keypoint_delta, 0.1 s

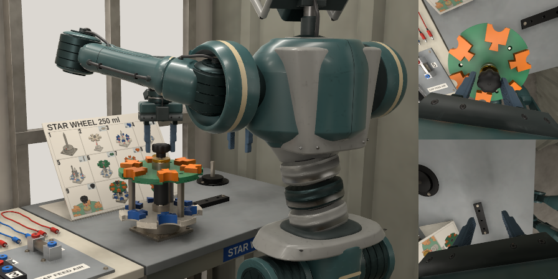R 100 345 1749, 0 100 0, 72 0 -70, 59. L -126 295 1475, 0 100 -1, 97 1 23, 54. Base. Camera 527, 0 18 98, 100 -1 0

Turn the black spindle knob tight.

R500500500 L498500502491500537513500461 B500500500
